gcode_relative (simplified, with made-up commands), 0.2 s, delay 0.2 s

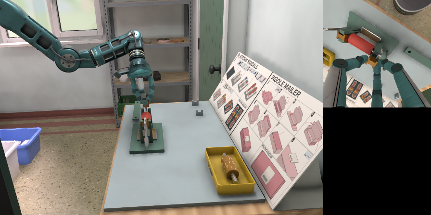R 582 38 1042, 15 -17 -97, -1 98 -18, 14, tips 0 -33 152, 6 3 153, -6 3 153. Base. Camera 656 -984 1413, -1 93 -37, 100 0 -4

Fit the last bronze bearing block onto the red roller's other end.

G91 G1 X-0.8 Y0.2 Z-3.7 A1.4 B0.7 C0.5 S18.8
